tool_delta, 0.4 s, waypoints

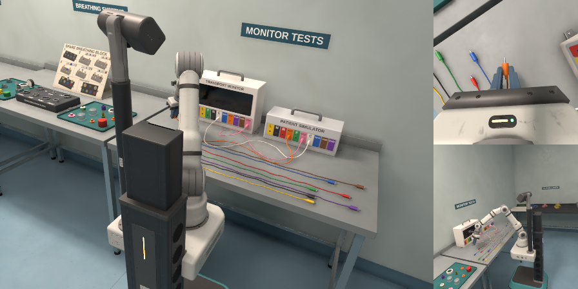R -175 655 1506, -27 91 32, 78 1 63, 13. Base. Camera 1557, 3 47 88, 100 -7 0

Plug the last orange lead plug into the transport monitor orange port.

R427581449477499548487 B500500500
